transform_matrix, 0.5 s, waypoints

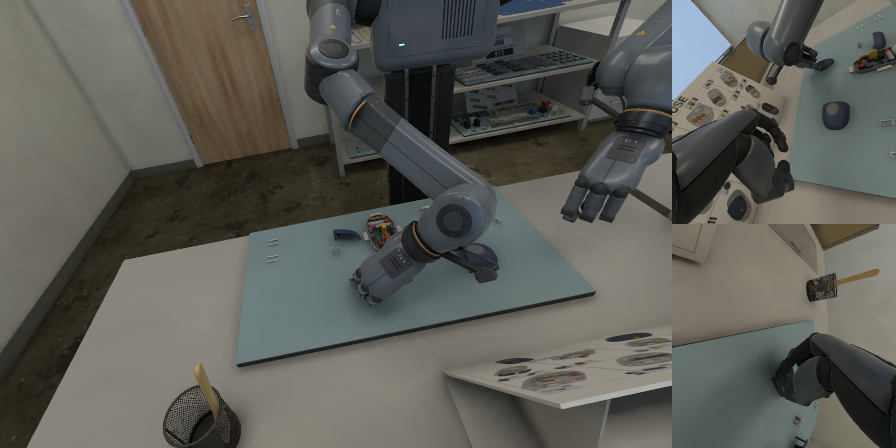R 607 -181 791, -55 -21 -81, 54 -83 -15, 0, tips 19 50 119, 25 62 125, 6 44 75, -13 40 67. L 559 161 876, 0 0 -100, -71 71 0, 3, tips 17 -33 108, 25 -60 109, 6 -44 75, -13 -40 66. Base. Camera 992 -180 1259, -77 -11 -63, -3 99 -14
right matrix: 0.635 0.544 -0.549 0.607 0.523 -0.825 -0.213 -0.181 -0.569 -0.152 -0.808 0.791; gripper: 0.000; thumb: 0.019 0.050 0.119; index: 0.025 0.062 0.125; middle: 0.006 0.044 0.075; ring: -0.013 0.040 0.067
left matrix: -0.707 -0.707 -0.003 0.559 -0.707 0.707 0.000 0.161 0.002 0.002 -1.000 0.876; gripper: 0.003; thumb: 0.017 -0.033 0.108; index: 0.025 -0.060 0.109; middle: 0.006 -0.044 0.075; ring: -0.013 -0.040 0.066
base: 0.000 0.000 0.000

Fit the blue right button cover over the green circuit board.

right matrix: 0.485 0.742 -0.463 0.594 0.668 -0.656 -0.351 -0.182 -0.564 -0.139 -0.814 0.808; thumb: 0.020 0.057 0.116; index: 0.024 0.055 0.123; middle: 0.006 0.044 0.074; ring: -0.013 0.040 0.066
left matrix: -0.707 -0.707 -0.002 0.559 -0.707 0.707 0.001 0.161 0.001 0.002 -1.000 0.876; index: 0.025 -0.061 0.109; middle: 0.006 -0.044 0.074
